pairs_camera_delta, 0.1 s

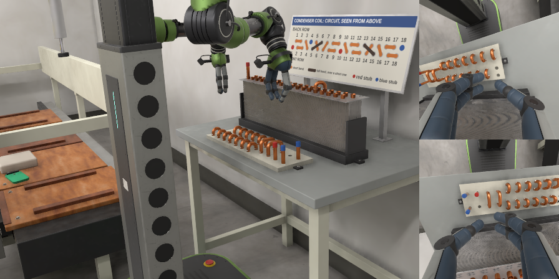R 219 -139 1439, 3 93 38, -48 -32 82, 17, tips 0 -18 145, 12 17 147, -12 17 147. L 47 -197 1763, 10 99 3, -13 -2 99, 18, tips 0 18 145, 12 -17 146, -12 -16 146. Base. Camera 522, -7 -95 -29

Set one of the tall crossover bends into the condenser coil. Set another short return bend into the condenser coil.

R: position x=-20 y=+49 z=+49 rotation rx=-2.8 ry=+0.6 rz=-1.4 grip=+1 thumb thumb_x=+0 thumb_y=+0 thumb_z=+0 index index_x=+0 index_y=+0 index_z=+0 middle middle_x=+0 middle_y=+0 middle_z=+0 | L: position x=-18 y=+66 z=-4 rotation rx=-2.3 ry=-12.0 rz=-4.5 grip=+1 thumb thumb_x=+0 thumb_y=-1 thumb_z=+0 middle middle_x=+0 middle_y=+0 middle_z=+0 | base forward=+0 left=+0 turn_left=+0.0
